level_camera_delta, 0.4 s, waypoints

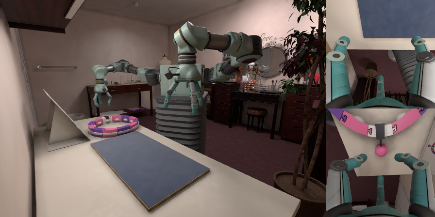R -455 225 1169, 0 100 0, -100 0 -9, 72, tips 0 -43 147, 39 22 147, -38 22 146. L 87 124 584, 0 100 0, -94 0 35, 142, tips 0 82 147, 71 -41 147, -71 -41 147. Base. Camera 356, 0 22 97, 100 2 0

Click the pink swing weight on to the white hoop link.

R500496500500500500501t500500500i500500500m500501500 L500500500 B500500500
